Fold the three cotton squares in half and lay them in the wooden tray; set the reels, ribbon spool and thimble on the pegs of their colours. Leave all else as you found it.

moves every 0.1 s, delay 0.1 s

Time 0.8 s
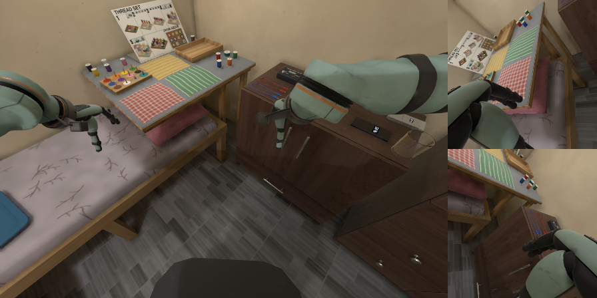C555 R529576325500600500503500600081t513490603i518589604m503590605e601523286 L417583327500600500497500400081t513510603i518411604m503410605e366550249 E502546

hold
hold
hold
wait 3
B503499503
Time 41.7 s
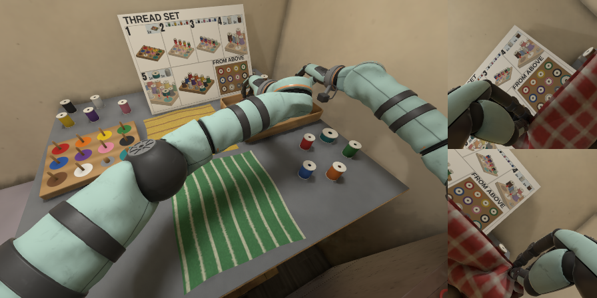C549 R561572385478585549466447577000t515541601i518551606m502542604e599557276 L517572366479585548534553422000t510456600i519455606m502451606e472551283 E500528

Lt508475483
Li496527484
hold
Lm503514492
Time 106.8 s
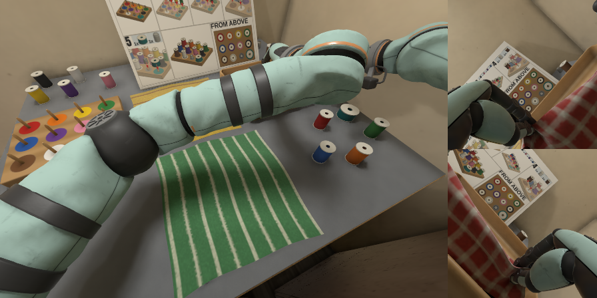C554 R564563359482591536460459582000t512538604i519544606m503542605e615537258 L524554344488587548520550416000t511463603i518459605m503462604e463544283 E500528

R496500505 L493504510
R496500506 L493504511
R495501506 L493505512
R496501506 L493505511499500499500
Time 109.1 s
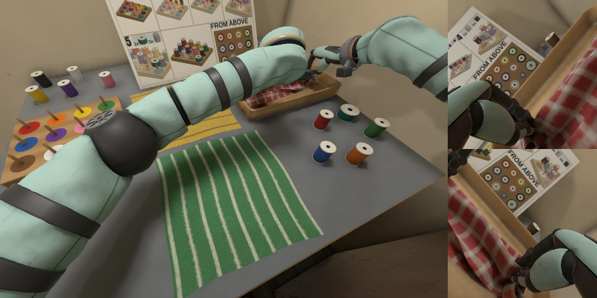C554 R560569368488596525458472586000t512538604i519544606m503542605e604539269 L517569360493595530523531408000t511463603i518459605m503462605e463544283 E500528

R499493498 L499488497501500501500e502492499
R499491498 L499484496502500501500
R500490497501501501500 L499482495502500500500
R500490496 L500481495502500501500
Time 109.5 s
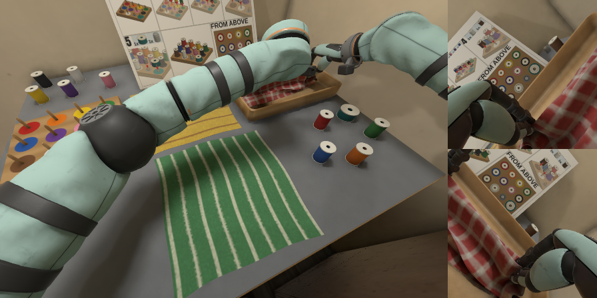C554 R560567368488596525458472586000t512538604i519544606m503542605e604539269 L518565359492595532522533408000t511463603i518459605m503462605e463542284 E500528

R500491496 L500482494502500501500
R500492496501500500500 L500483493502500501500
R500492496 L501484492502500500500
R501493495501500501500 L502486492502500500500
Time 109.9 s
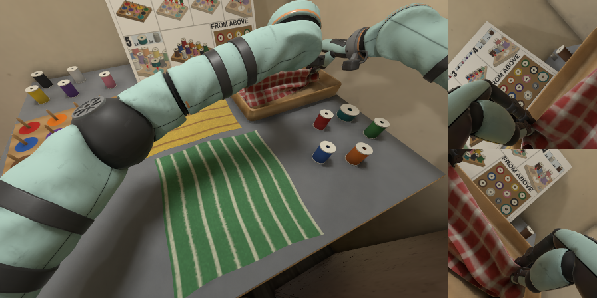C554 R561563367487595527459470586000t512538604i519544606m503542605e606537268 L518557357491593535522536409000t511463603i518459605m503462605e463539284 E500528

R501494495 L502487491502500501500
R501494494501500500500 L503488488502500501500
R501493493501500500500 L503488487502500501500
R501494492501500501500 L504489485503500500500
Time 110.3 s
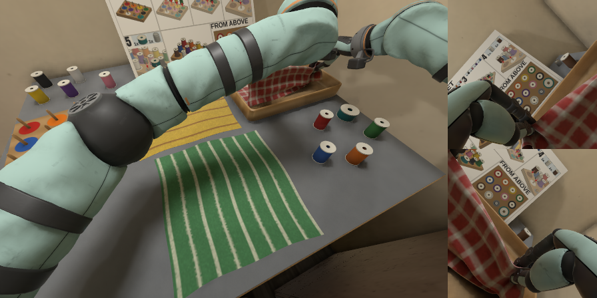C554 R562561365486595528459469586000t512538604i519544606m503542605e608536266 L520552353490592538521539410000t511463603i518459605m503462605e463538283 E500528

R501494491 L506490483503500500500
R503495491501500500500 L506492483502500501500e502498498
R503496491 L505493483
R503498490 L505496483
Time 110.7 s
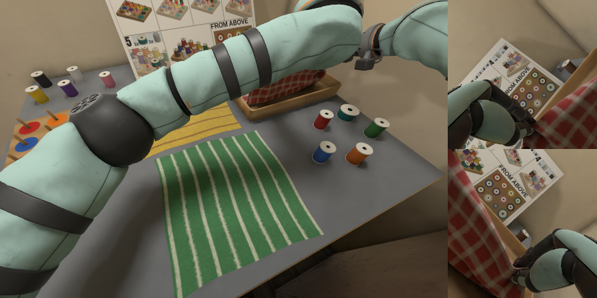C554 R563560362486594530460467585000t512538604i519544606m503542605e611536263 L523548347490590542521543412000t511463603i518459605m503462605e463537283 E500528

R503501489498500499500 L505501484498500500500
R503503488496500498500 L505506484497500499500
R504505488495500498500 L505509484496500499500
R503506490495500498500 L504509487495500499500
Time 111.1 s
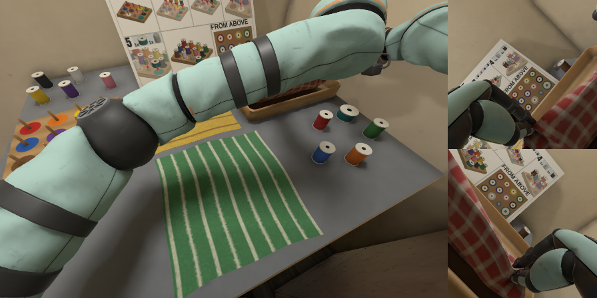C554 R565561357487596526459471586000t512538604i519544606m503542605e613535260 L526550340491592539521540411000t511463603i518459605m503462605e465541283 E500528

R502504493496500498500 L502507491495500499500
R499501497499499499500 L499503498499500500500
R497499502501500500500e497501503 L496501505503500501500
R496499506503500501500e495502506 L492500512505500501500
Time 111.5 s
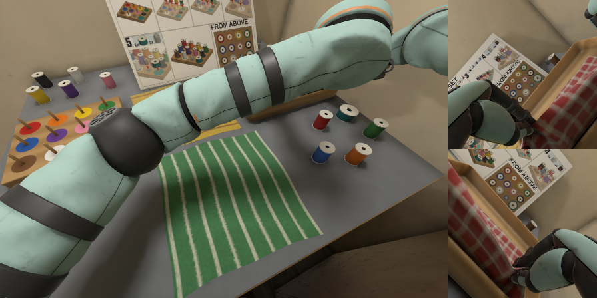C554 R566564356489597523458474587000t512538604i519544606m503542605e613535260 L527553339491593536521537409000t511463603i518459605m503462605e465542283 E500528

R495499508503500501500 L491499516505500501500
R495499508503500501500 L491499516504500501500
R495499507503500501500 L492500514504500500500
R496499506502500501500 L492503513503500500500
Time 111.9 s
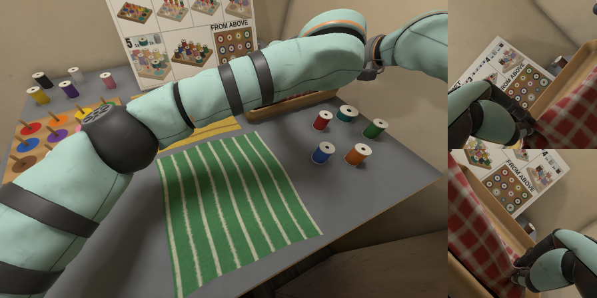C554 R564564360487595527459470586000t512538604i519544606m503542605e612536262 L523554346490590542521543412000t511463603i518459605m503462605e463542284 E500528

R496500505502500501500 L492505512502500501500
R496501505 L492506512502500501500
R496501505502500500500 L493508511
R496501505 L494509510
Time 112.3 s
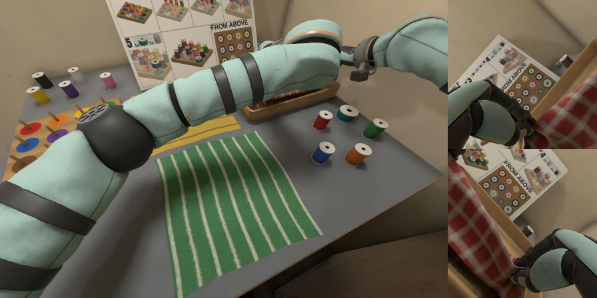C554 R563565363486595529459467585000t512538604i519544606m503542605e610538264 L520557352489589545520546414000t511463603i518459605m503462605e461543284 E500528

R496501505500500500500 L494509509499500499500
R497502505498501499500 L494510508497500499500
R497502504497501499500 L494511508496500499500
R496502503498500499500 L495510506496500498500
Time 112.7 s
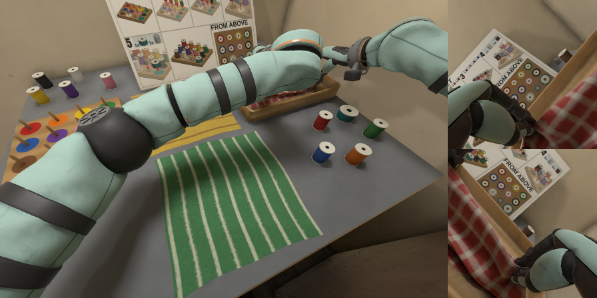C554 R562567365486595528459469586000t512538604i519544606m503542605e607539267 L518562357489590542521543412000t511463603i518459605m503462605e461544284 E500528

R497502502498500498500 L497508504496500498500
R498501501 L497506502497500499500
R498500500499500499500 L497504501
R499499500 L498501500
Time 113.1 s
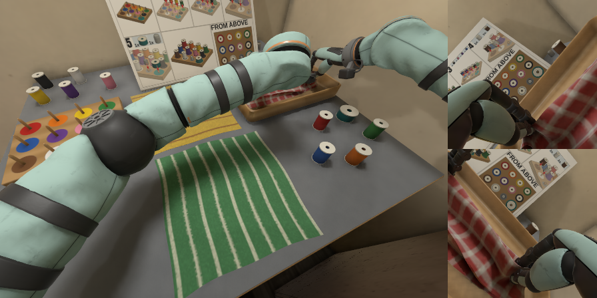C554 R561568367488596525459472587000t512538604i519544606m503542605e606539268 L517567359491592537522538410000t511463603i518459605m503462605e461545284 E500528

hold
hold
hold
R499498498 L499498498499500500500
R499498499
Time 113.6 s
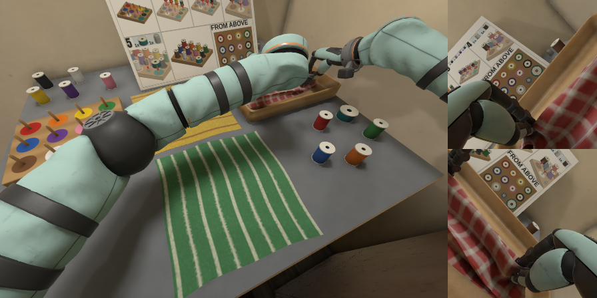C554 R561569367488596525459472587000t512538604i519544606m503542605e605539268 L518567360491593536522538410000t511463603i518459605m503462605e462544284 E500528

R497497503 L497498501501500500500
R495497507 L496499503
R493497511501500501500 L495499505502500500500
R493496512 L496498506
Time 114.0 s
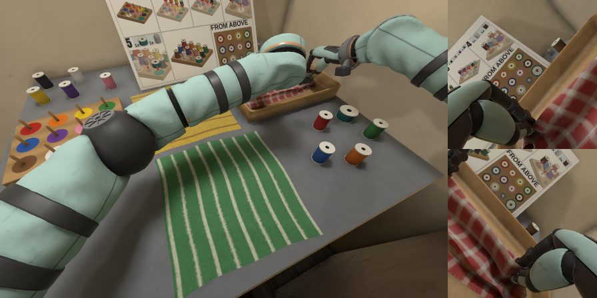C554 R560568370487596525459472587000t512538604i519544606m503542605e602540271 L517567362491592538522539411000t511463603i518459605m503462605e462544284 E500528

R495496510502500500500 L496499504502500501500
R496497507502500500500 L496499502503500501500
R497497504 L497499501
R498498501 L498500500
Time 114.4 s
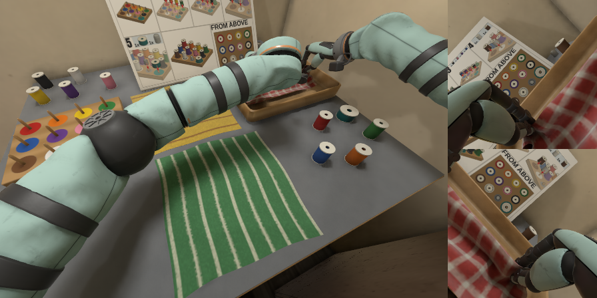C554 R558568374487595527459470586000t512538604i519544606m503542605e598540274 L515567364490591541521542412000t511463603i518459605m503462605e461545284 E500528

R500500498499500499500 L499502498499500499500
R500502496497500498500 L500503496497500499500e503498500
R500503495496500498500 L500503496496500499500
R500502495497500498500 L499501497497500499500
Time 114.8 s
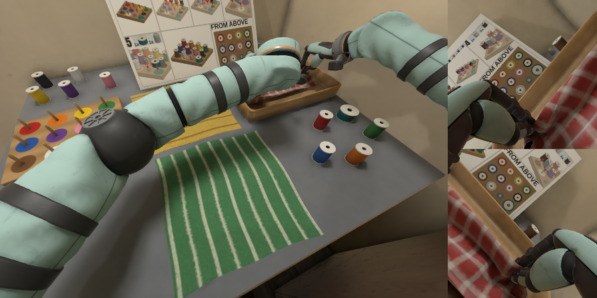C554 R558569373489597523458474587000t512538604i519544606m503542605e598540274 L516569363491592537522539410000t511463603i518459605m503462605e462544284 E500528

R500500496 L499500497
L498500497499500500500
L498499498
hold
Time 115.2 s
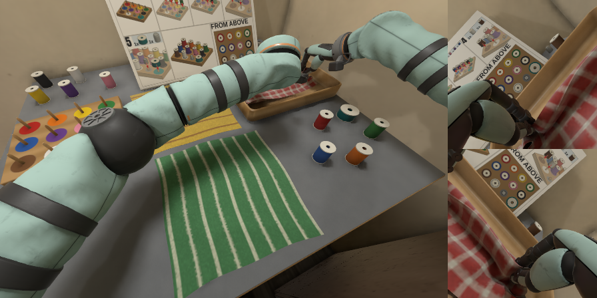C554 R559569373490597522458476587000t512538604i519544606m503542605e598540274 L516569363491593536522537410000t511463603i518459605m503462605e462544284 E500528

Ri495470482 Lt507467479
Rt505525485i496479489m501494495 Lt505475486i498517490m501505495
Rt502499498i499503499m500512500 Lt502498497i500496499m500488500
Rt501473501i500523500m500524501 Lt501521502i500478501m500477502
Rt501467501i500526499m500527500 Lt501529502i500475501m500474502
